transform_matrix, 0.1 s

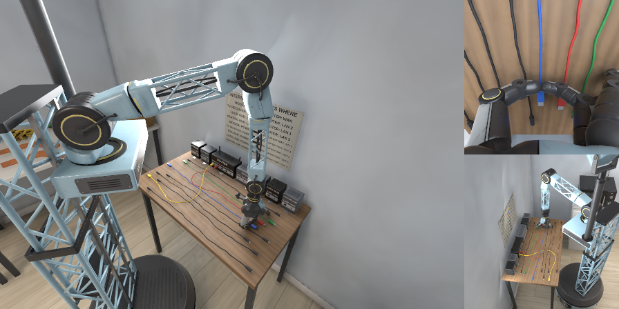R 612 1 7, 0 0 -100, 83 55 0, 0, tips 0 -13 157, 30 119 162, 0 8 160, -30 118 162. Base. Camera 323 -640 881, 22 81 -55, 97 -23 5
matrix: -0.551 0.835 -0.001 0.612 0.835 0.551 -0.002 0.001 -0.001 -0.002 -1.000 0.007; gripper: 0.000; thumb: 0.000 -0.013 0.157; index: 0.030 0.119 0.162; middle: 0.000 0.008 0.160; ring: -0.030 0.118 0.162
base: 0.000 0.000 0.000

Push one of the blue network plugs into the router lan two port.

matrix: -0.551 0.834 0.000 0.612 0.834 0.551 -0.001 0.001 -0.001 -0.001 -1.000 0.007; thumb: 0.000 -0.011 0.157; index: 0.030 0.111 0.168; middle: 0.000 0.003 0.158; ring: -0.030 0.110 0.168
